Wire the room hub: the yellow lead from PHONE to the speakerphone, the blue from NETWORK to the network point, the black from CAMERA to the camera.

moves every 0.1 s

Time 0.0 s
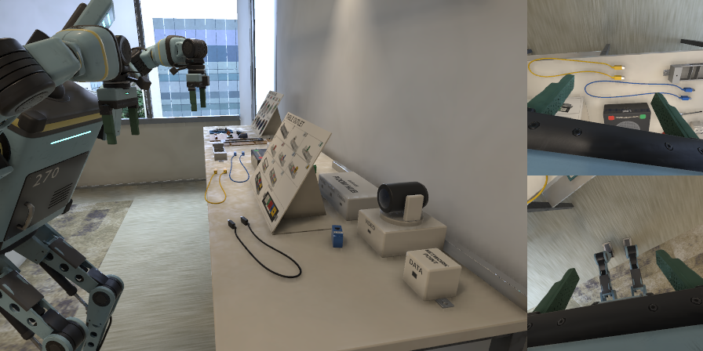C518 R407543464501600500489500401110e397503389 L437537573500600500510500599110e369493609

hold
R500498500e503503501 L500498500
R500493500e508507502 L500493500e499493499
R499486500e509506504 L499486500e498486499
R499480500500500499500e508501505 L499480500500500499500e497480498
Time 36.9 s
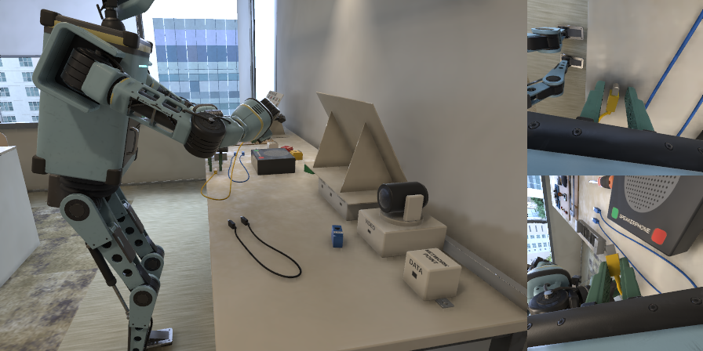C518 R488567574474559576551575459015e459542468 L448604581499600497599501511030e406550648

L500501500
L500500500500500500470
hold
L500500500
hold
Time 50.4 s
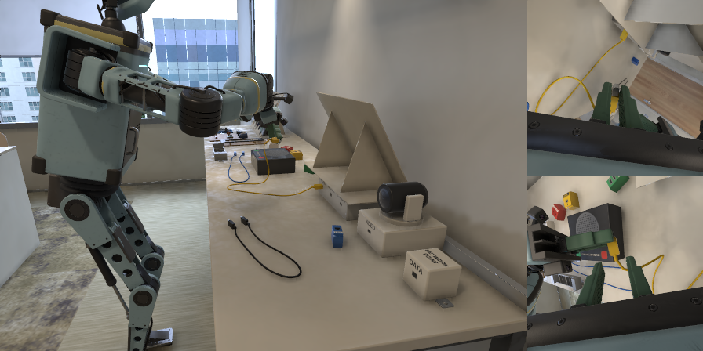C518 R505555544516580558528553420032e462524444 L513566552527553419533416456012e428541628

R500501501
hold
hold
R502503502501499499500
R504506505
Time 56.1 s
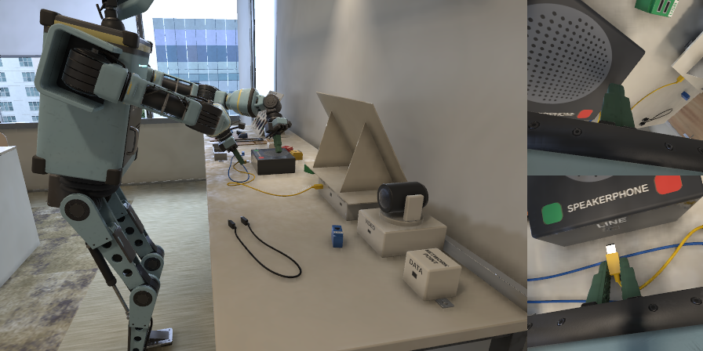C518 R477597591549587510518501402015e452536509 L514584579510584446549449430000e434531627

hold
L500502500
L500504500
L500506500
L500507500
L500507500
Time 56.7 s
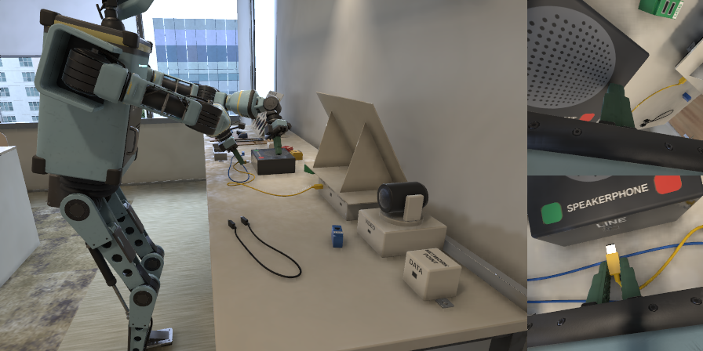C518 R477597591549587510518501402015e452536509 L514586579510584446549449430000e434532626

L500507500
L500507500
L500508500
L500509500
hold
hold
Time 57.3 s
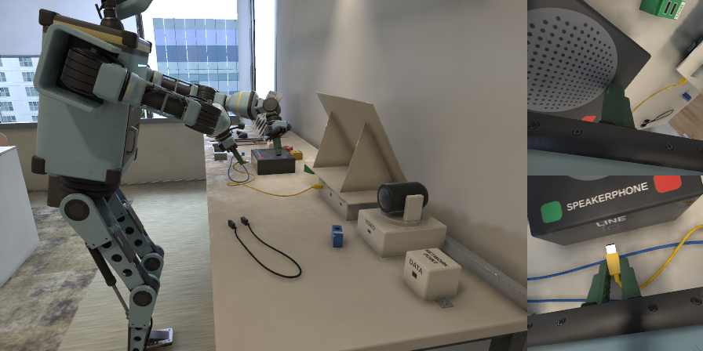C518 R476597591549587510518501402015e452536509 L514587579511583446549448430000e434532626

R503500500
R505499499
R506498498500501500500
R506498497500501501500 L500508500
R507499497
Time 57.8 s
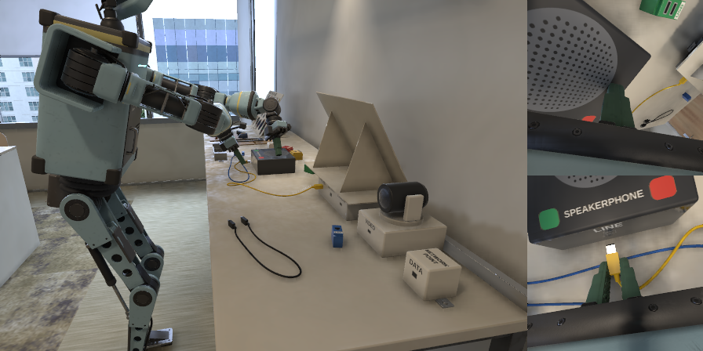C518 R478596589548587510517501402015e453536508 L514587579511583446549448430000e434532626

R507499498
R506499499499500500500
R506499500
R506499501
R507500502
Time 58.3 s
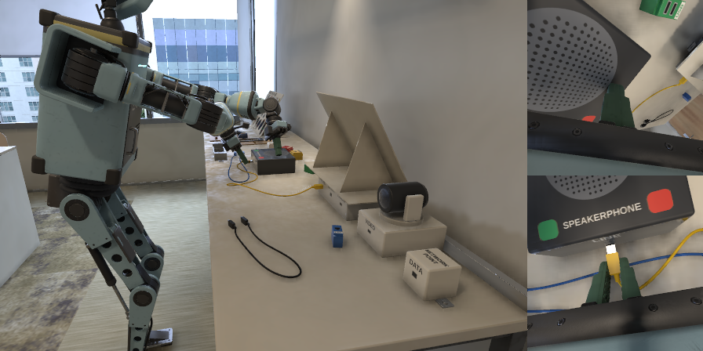C518 R481596589548587509517501402015e453535508 L514587579511583446549448430000e434532626

R507500502
R507500501
R507500501
R508500501
R509501501
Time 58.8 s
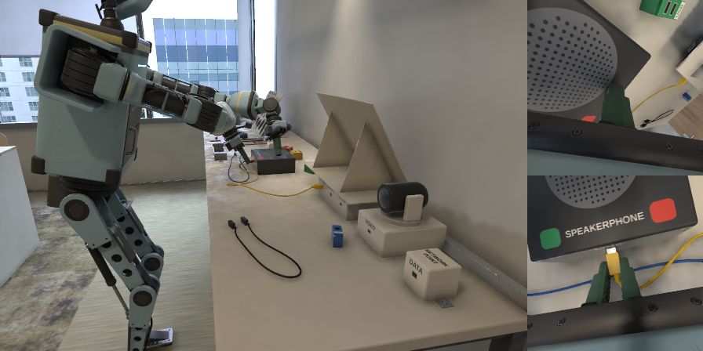C518 R484596590548587509517501402015e453535509 L514587579511583446549448430000e434532626

R510501501
R511501501
R512501502
R514501502 L500509500
R511501501
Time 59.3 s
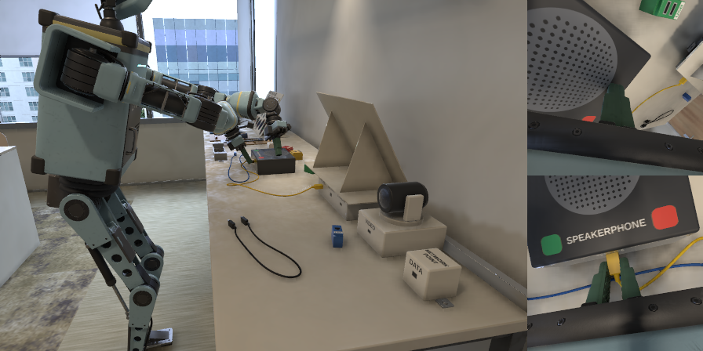C518 R485596590547588509517500401015e453534510 L514587579511583446549448430000e434532626

R511501501501500499500
hold
L500510500
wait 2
R506501500
R501501499
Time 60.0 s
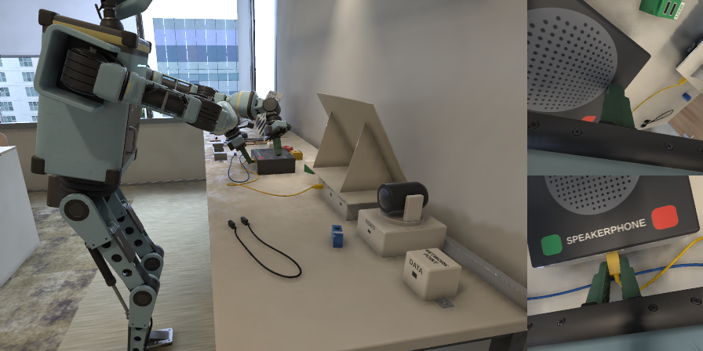C518 R485596590547588509517501402015e453534510 L514587579511583446549448430000e434532626

R500501499
hold
hold
R500501499499501500517 L501509500
hold
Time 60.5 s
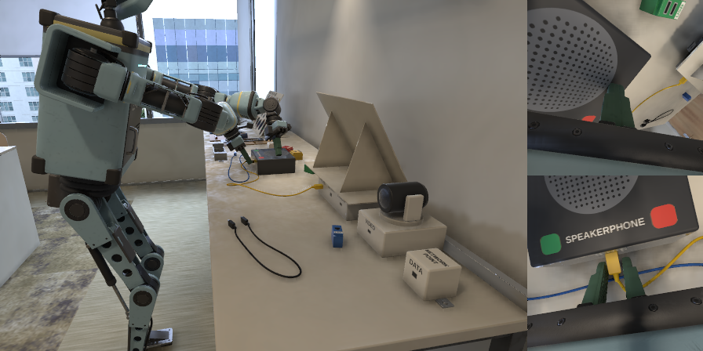C518 R485596590548587509517501401029e453534509 L514587579511583446549448430000e434532626

R500500500500500500500
hold
R501499500 L500507500
R499496500 L500504501
R496489499 L500496502
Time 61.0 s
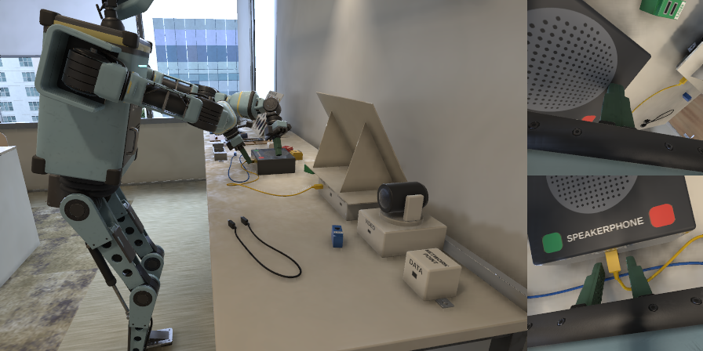C518 R484594590548587509517501401032e454534509 L514587579510584446549448430000e434532626

R492483498499500500500 L500485503501500501500
R491475499 L499469505500500501500
R491468499499500499500 L498459509
R493467499e505488500 L498456511500500501500
R497469501e504489501 L498457510
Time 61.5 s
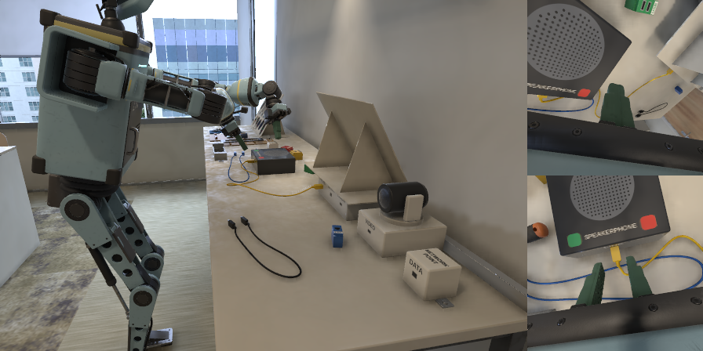C518 R480579589549587508517500401032e457528508 L514567583509584447550450430000e434525631

R499476501 L498466508
R500483501 L499477506
R500492500 L499488503
R500497500 L500495501500500500500
hold
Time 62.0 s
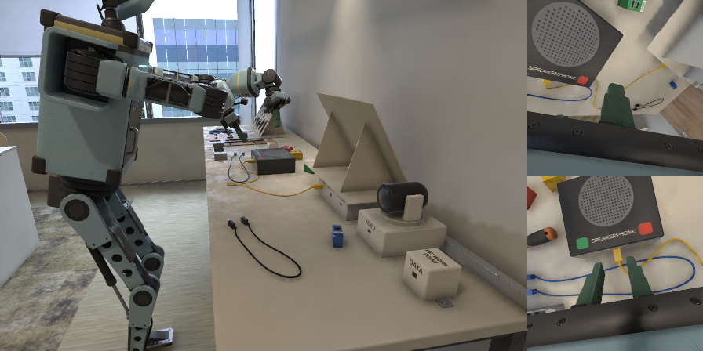C518 R480572589549587508517500401032e458524508 L513558586509584446550450430000e434521634

hold
hold
hold
hold
R500502500 L500502499
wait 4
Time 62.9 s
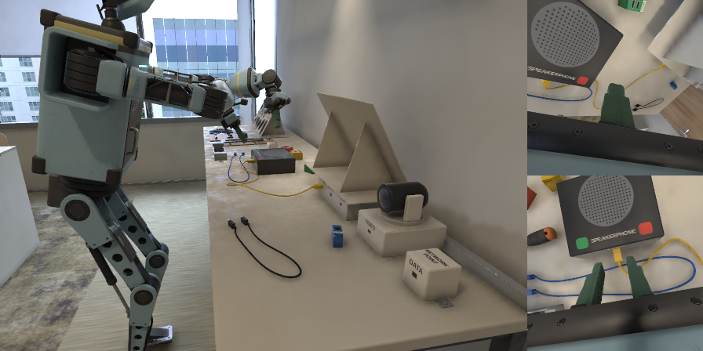C518 R480572589549587508517500401032e458524508 L513559585509584446550450430000e434521634

B501504503
B503512508
B504521512
B505527516
B505529518
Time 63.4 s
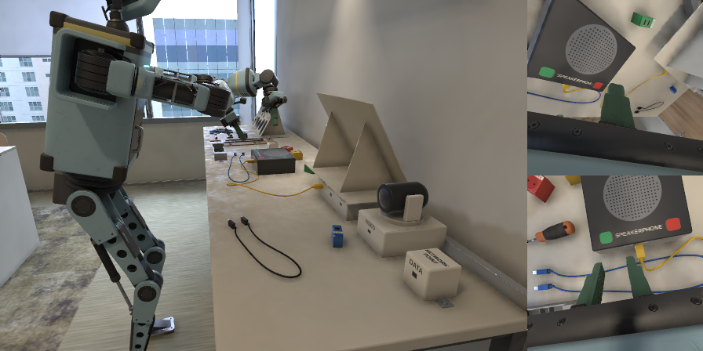C518 R477572604549587510521500402032e459524519 L511559601511584447553450432000e430521644

B505529518
B505525515
B504519512
R501500499 B502512507
L500500498
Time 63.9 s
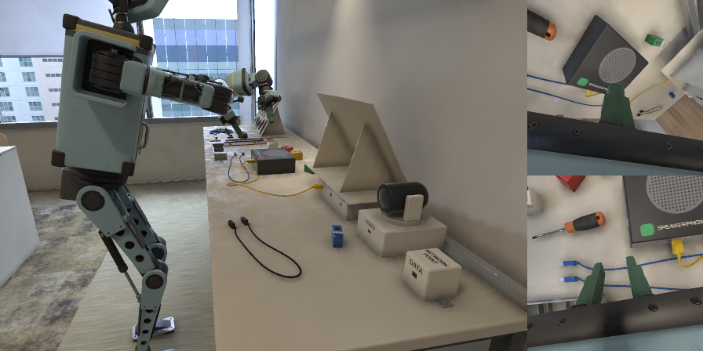C518 R474573620548587512525499403032e459524536 L508559619514584447556449434000e424521660

hold
hold
hold
hold
hold
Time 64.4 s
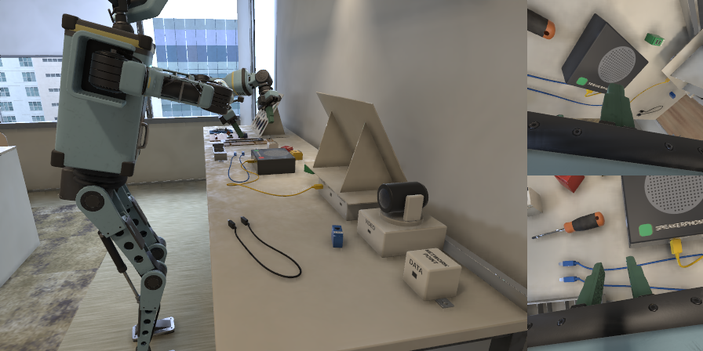C518 R474572619548587512525500403032e459524536 L508559618514584447556450434000e424521659

hold
hold
R502497499501498502500 L496502503501497501500
R504494499503496503500 L491506507502494502530
R507489498507493506500 L484510514504490505500
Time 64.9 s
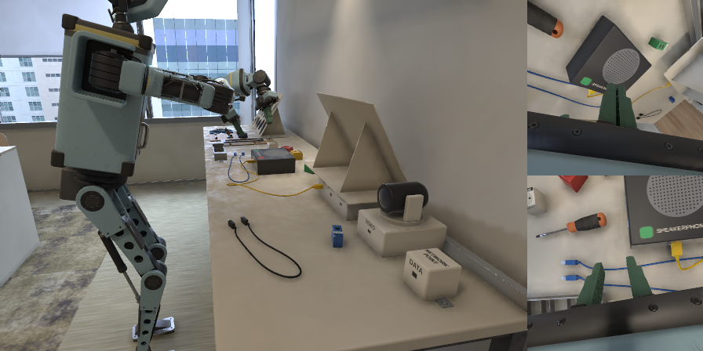C518 R475571619545588517530504405032e460524534 L505560620515585450561453437009e422522662

R509483497509490509500 L478514519506485507500
R513476495512486512500 L470519526509479509500
R514472495515483515500 L463522531511475510500
R515471494515483515500 L461522532511474511500
R514471494515484514500 L462521531510475511500
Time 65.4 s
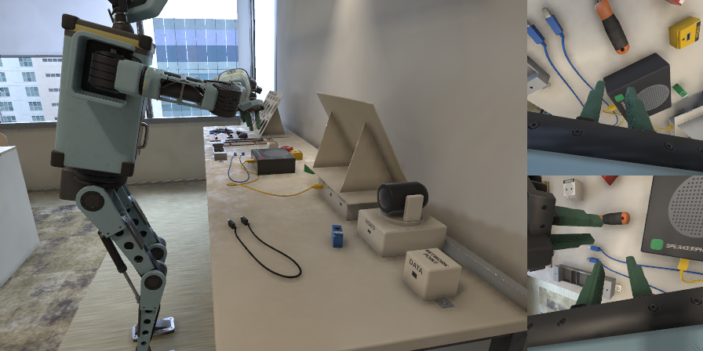C518 R482556616514587548550535421032e468523516 L487571635516595474589475463030e408524676

R514471494514484514500 L463522530510476511500e476498519
R514471493514484514500 L463522530510476511500
R514471493514484513500 L463523530509477510500
R514473494513485512500 L464525528509478509500
R511480496510489510500 L470525522507483507500
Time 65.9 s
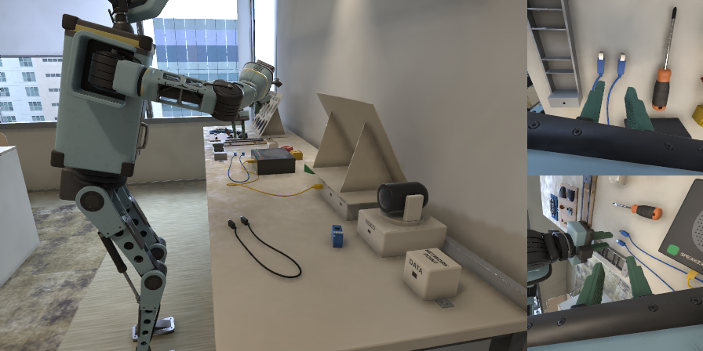C518 R489541612478571567556565449032e470524508 L467584651505600496600495502030e395525685

R508487497507493506500 L479522516504490505500
R505494499503496503500 L487518509502495503500
R503498500 L493512504
R501500500500500500500 L497506501
hold
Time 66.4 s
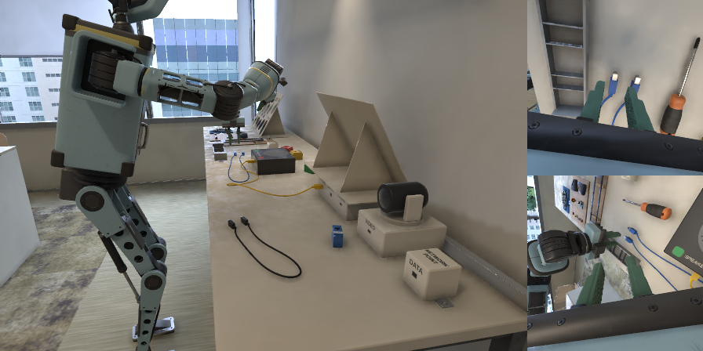C518 R491539612472567569556569455032e470524510 L462590655502600499600498508030e391527686

hold
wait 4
L501499500
hold
hold
hold
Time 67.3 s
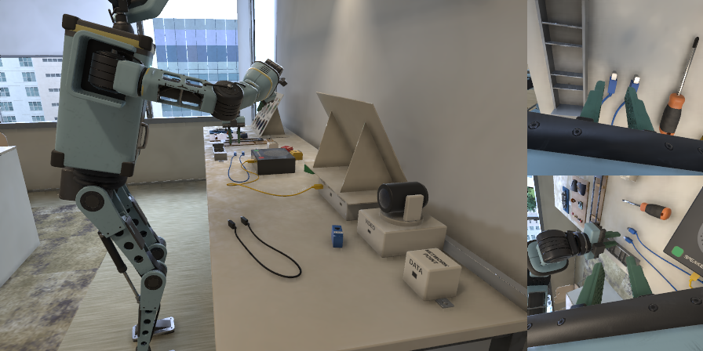C518 R491539611472567569556569455032e470524510 L462590655502600499600499508030e391527686

L500505499500499501500
L500510499501498501500
R500500500 L499517499501497502500
L499521499501496503500
L499523499
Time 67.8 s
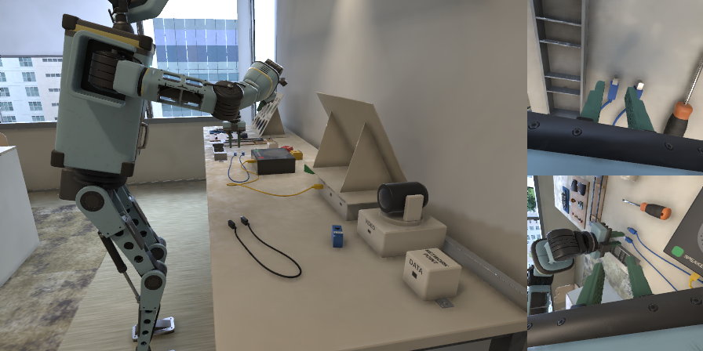C518 R491539611472567569556569455032e470524510 L462597654498600500599502513030e393530684

L500521500
L500516501500499500500
L500510500
hold
hold
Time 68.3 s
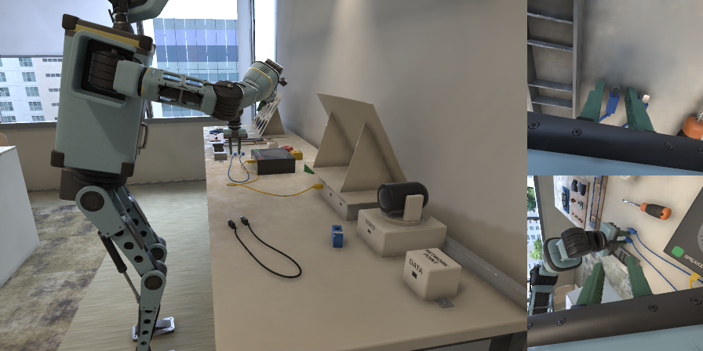C518 R491539611472567569556569455032e470524510 L462604654498600500599502514030e393533683

L500500500500500500470
hold
hold
hold
hold
hold
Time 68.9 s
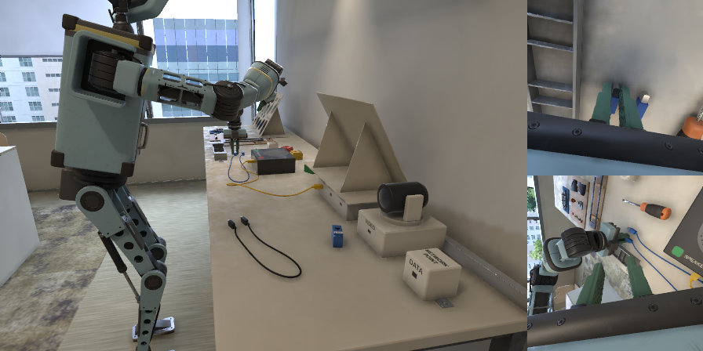C518 R491539611472567569556569455032e470524510 L462604654498600500599502514012e393533683

L500496499
L500490499
L500483500
L500478500
R500501501 L502472499500502499500e500485505
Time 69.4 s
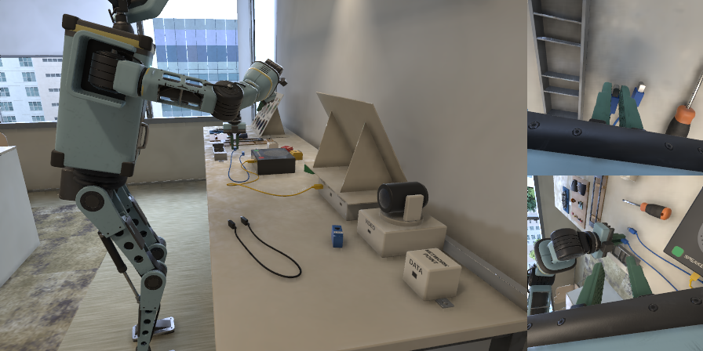C518 R491539611472567569556569455032e470524510 L462596654498600500599502514012e393531684

R499502502 L505468499500504497500
R498504503 L510467496498507492500
R498507505 L515470493496511488500
R497508507 L520473492495515483500
R496509509 L523476490495518480500
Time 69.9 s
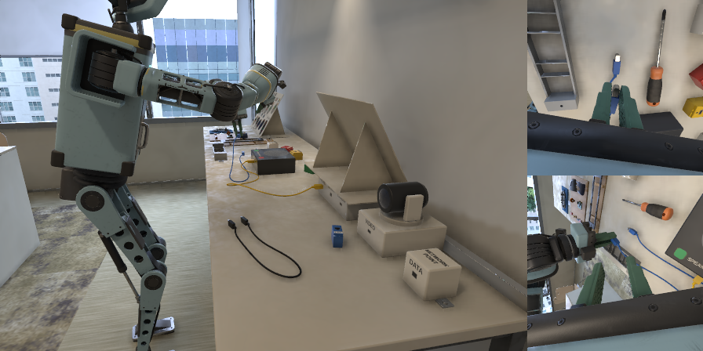C518 R490542614472567569556569455032e469525511 L470580651519598493598480494012e390524687

R496510510 L523479489494519479500
R496510510 L523480488493520478500
R496510509 L520483489493520478500
R496510509 L518485490494519479500
R495511510 L516487491494518480500
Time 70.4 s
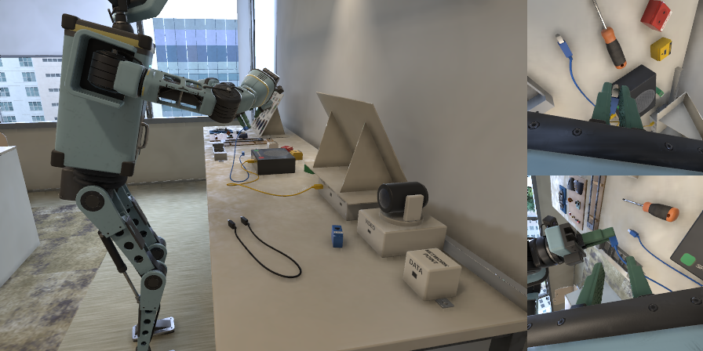C518 R488547619472567569556569455032e467527515 L481570645548582469575443466012e383525690

R495513512 L514489491495516481500
R494515515 L510491494496512486500
R493517517 L506494496497508491500
R493517517 L503497498498504495500
R493515515
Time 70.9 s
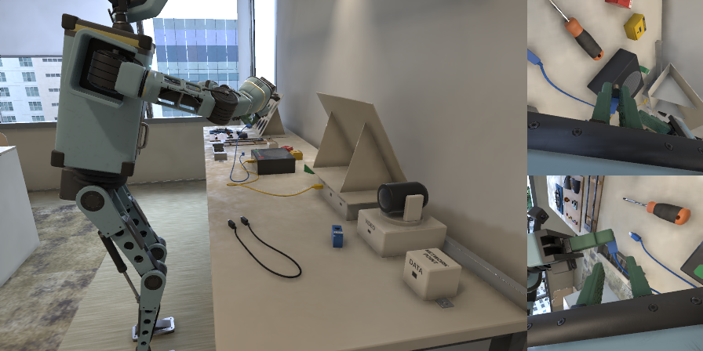C518 R485556628472567568556570455032e464529522 L485567642557569456556428459012e380527690

R495511511
R497507507
R499504503
R500501501
hold
hold
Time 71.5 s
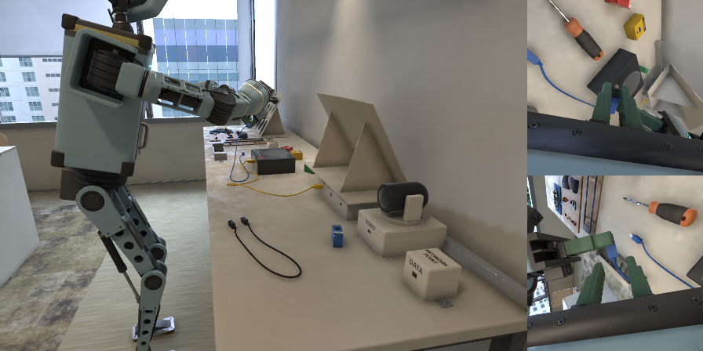C518 R483559631472567569556569455032e462530525 L485567642557569456556428459012e380527690

hold
hold
R500499500
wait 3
R499502503501500500500
R499504507502501500500
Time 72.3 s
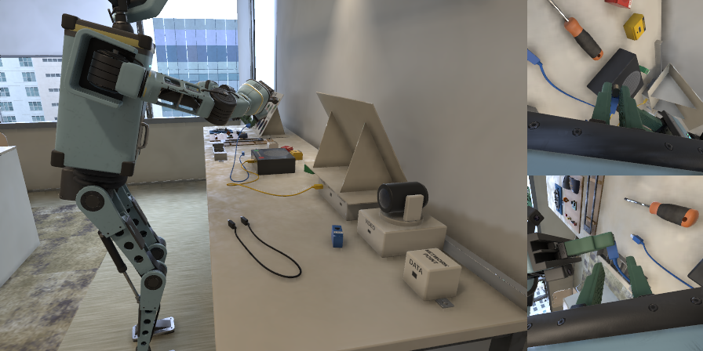C518 R483559632472567569556570455032e462530526 L485567642557569456556428459012e380527690

R497507511502501499500
R496510513
R495511513501500500500
R496510511
R497508508
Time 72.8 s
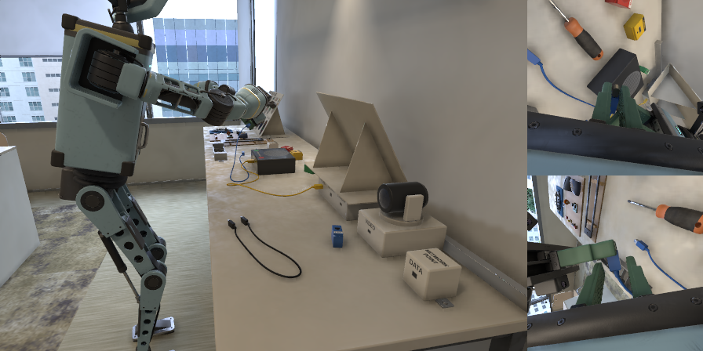C518 R481564638473565571556571457032e459531531 L485567642557569456556428459012e380527690

R498506506
R499503503
hold
hold
hold
R500500500500500500468
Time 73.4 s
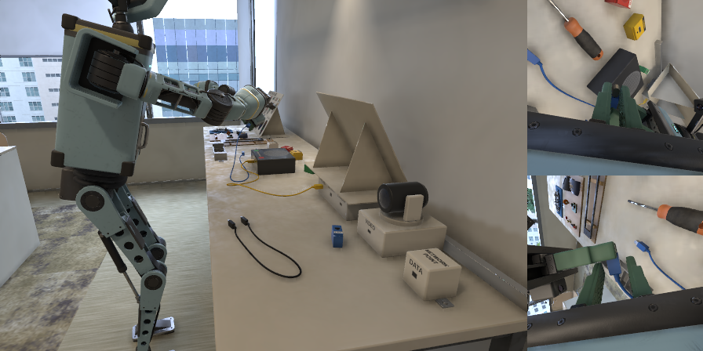C518 R481565639473565571556570457032e458532533 L485567642557569456556428459012e380527690

hold
hold
hold
hold
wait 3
L500500500500500500518
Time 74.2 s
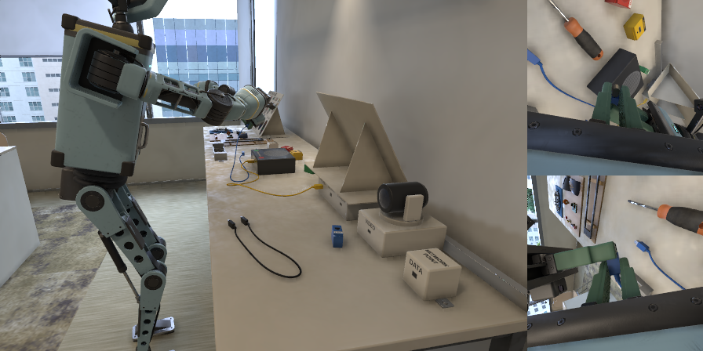C518 R481565639473565571556570457015e458532533 L485567642557569456556428459013e380527690

hold
hold
hold
L499499501
L497496502
L493491505
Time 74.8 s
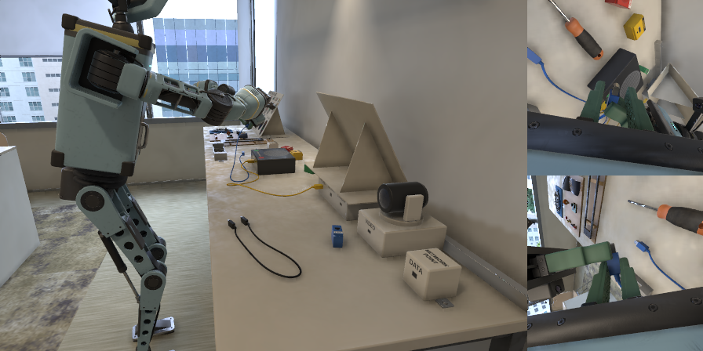C518 R481565639473565571556570457015e458532533 L484566643557569456556428459030e380527691

L488485509
R500499499 L485483512501500501500
R501498498 L484484513501498503500
R501498497 L486489513501494506500
R501497497 L488497512503490511500
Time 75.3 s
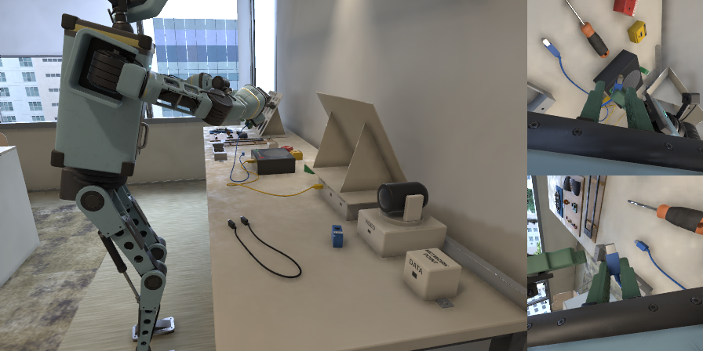C518 R481564638473565571556570457015e459531532 L477558649555574461563433462030e373521694

L491507509504486517500e510491500
L495516508505482521500
L497523507506481523500
L496526506506480523500
L496529507506480523500
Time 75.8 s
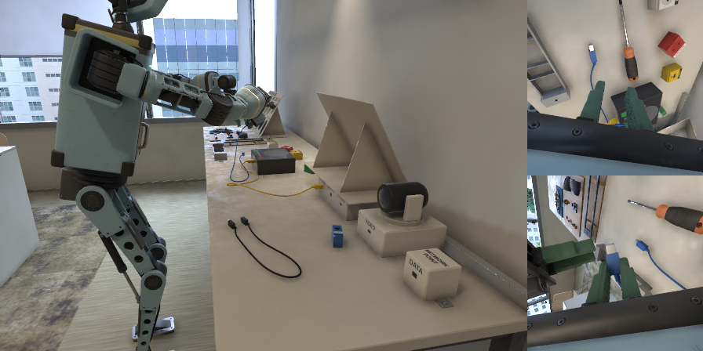C518 R481564638473565571556570456015e459532531 L474569654530594484593467484030e383520691

L496532507506481522500
L496534506506483520500
L497532505505487515500
L498529502503491510500
L499527501501495506500
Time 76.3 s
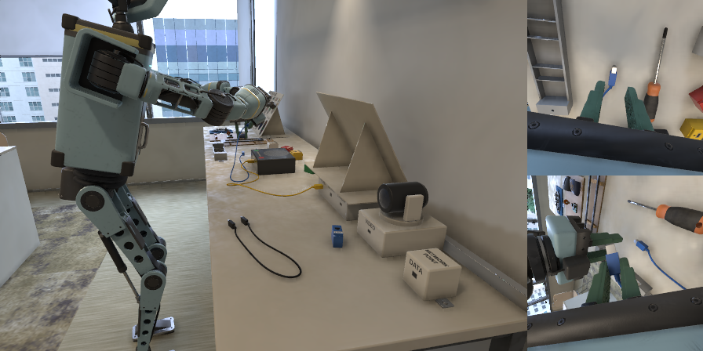C518 R481564638473565571556570456015e459531531 L472586656504600497600496507030e396525684

L500522500
L500516500
L500508500501500500500
L500503500
hold
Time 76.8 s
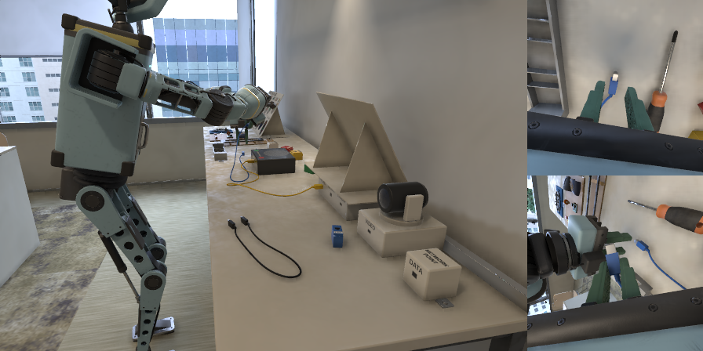C518 R481564638473565571556570457015e459531531 L472591656503600497600498508030e398528682

hold
L500504499499499500500
L500510499499498501500
L501516499499498501500e503503497
L501520500500498501500
L501519500500498501500
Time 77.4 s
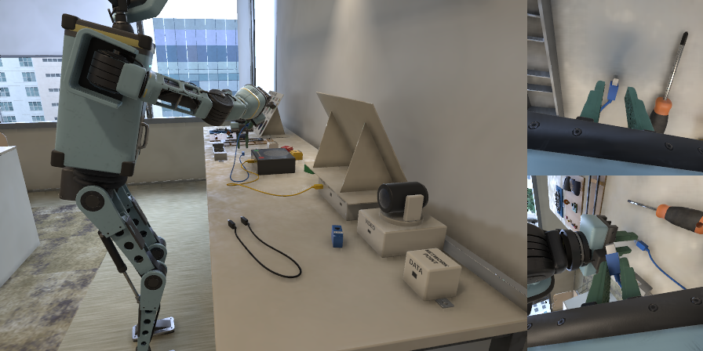C518 R481564638473565571556570457015e459532531 L472598656501600496599499511030e399530681

L500517499
L500512499
L500509500
hold
L500501500
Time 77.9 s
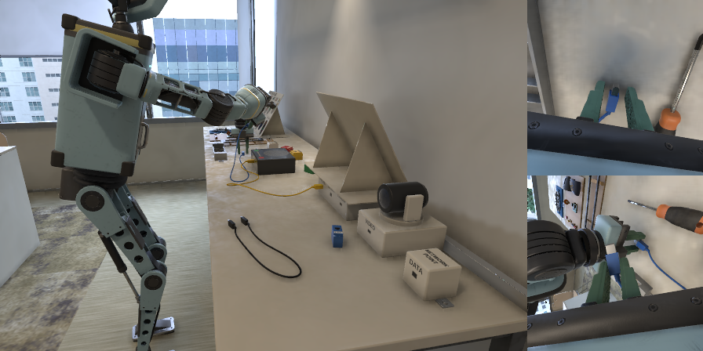C518 R481564638473565571556570457015e459531531 L472604655501600496599500512030e399533679

L500500500500500500470
hold
hold
hold
hold
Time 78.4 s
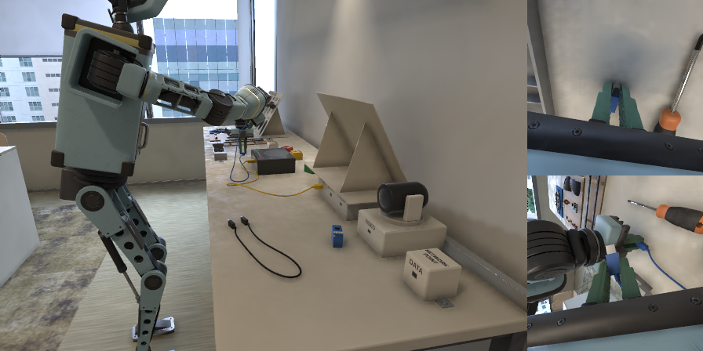C518 R481564638473565571556570457015e459531531 L472604655501600496599500512012e399533679

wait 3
L500496500
L500491501
R500499500 L500483501
R500498500 L499477501
R500493500 L498469501
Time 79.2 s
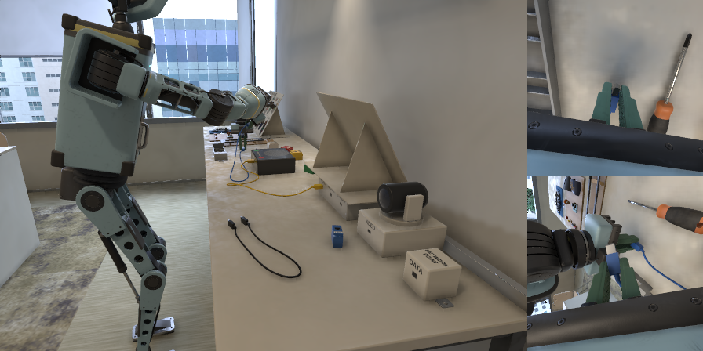C518 R481564638473565571556570457015e459531531 L472597656501600496599500512012e399530681

R500487500 L497461500500500500500
R500477500 L496455500
R500471500 L495453499
R500466500 L495452499e499478507
R500465500 L495452499
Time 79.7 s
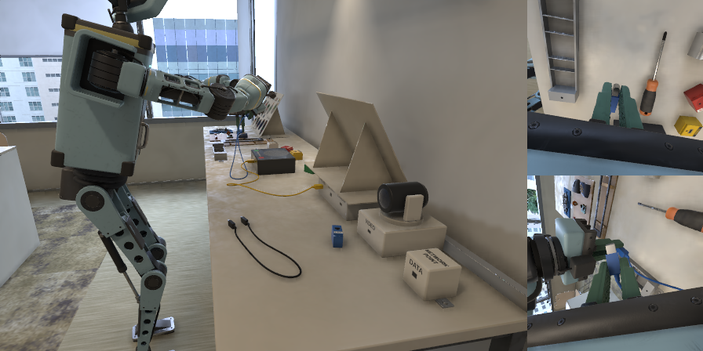C518 R481551638473565571556570456015e461526531 L470573656501600496599499512012e397520685

R500466500 L495453499
R500467500 L494454499
R499466500 L495453499
R500465500e502484504 L495451499
R500465500 L494451499e502473502
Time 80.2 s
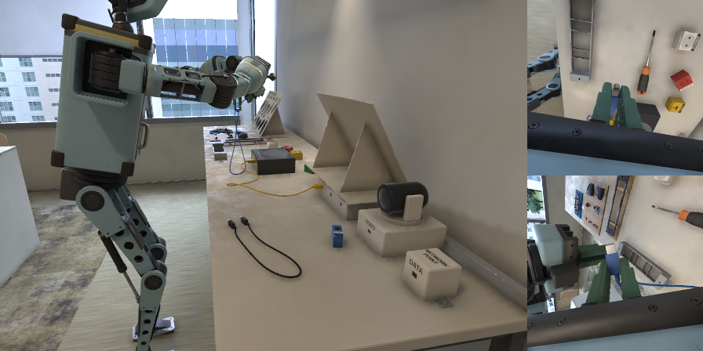C518 R481532638473565571556570457015e464516532 L467547655501600496599499512012e397510687

R500465500 L494451499e500463502
R500463500 L495450499e499461501
R500464500 L495451499e499462499
R500467500 L495453499e497461497
R500467500 L496453499e496461495
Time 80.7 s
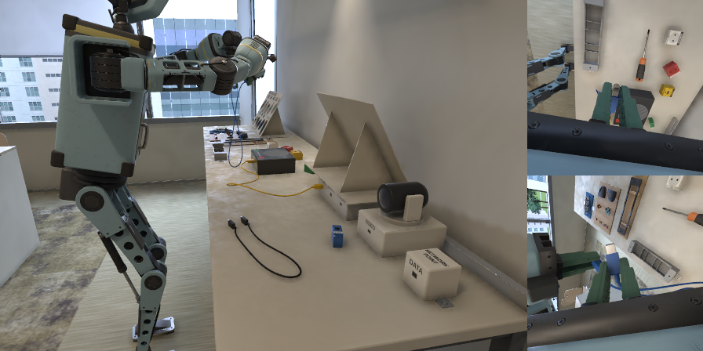C518 R481513638473565571556570456015e464505534 L464520655501600496599499512012e397490687

R504473494498502499500 L497455495499502497500e496468495
R508481486495505497500 L500457490497505493500e494473496
R514489475492509495500 L505457482495510487500e492479498
R519498466489511493500 L509458475493513482500e494487499
R522507460487512493500 L511462472491514480500e493496502
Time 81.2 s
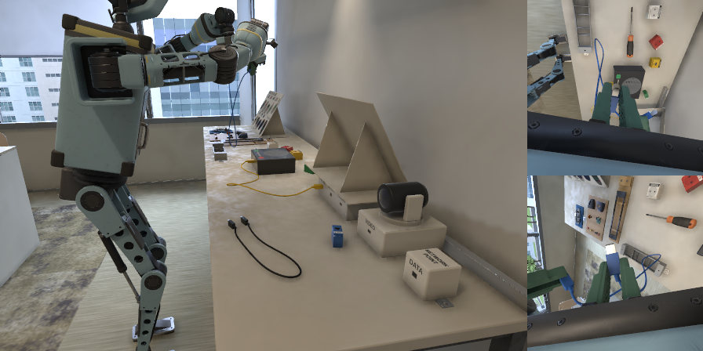C518 R487504628486575565555561442015e467497528 L466496647518598488598482499012e394477685

R522508459486513492500 L512463471491515479500
R523511456485514492500 L512464469491516477500
R524510454485515491500 L512461467490517476500
R525510452485515491500 L511459467490518476500
R525509452485515491500 L511459467490518476500
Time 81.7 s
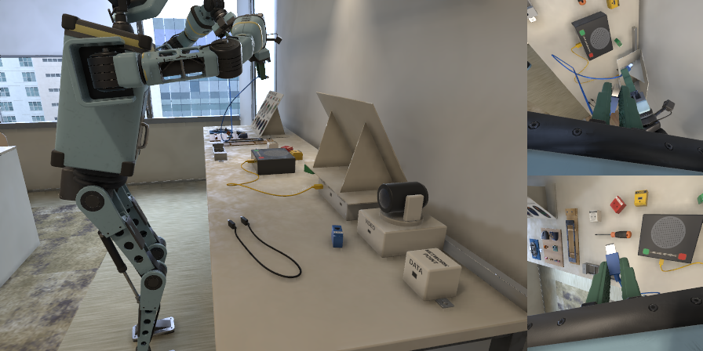C518 R499509603515589543542534416015e472492512 L472475630548579461578441478012e393477686

R525509452484515491500 L511459467489517476500
R524508453485515491500 L510459468490517477500
R521508458487513493500 L507464472491515479500
R517506465489511494500 L506471476492512482500
R512504475491508495500 L504479483494509487500
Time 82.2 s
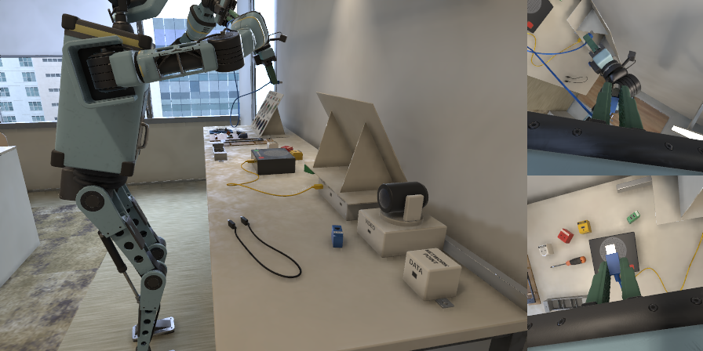C518 R511514579535593513521506402015e473488502 L477455614559547434540413473012e398481684

R507502484494505497500 L503486490496506492500
R504501492 L501493496
R501500498499501500500
hold
L500500500
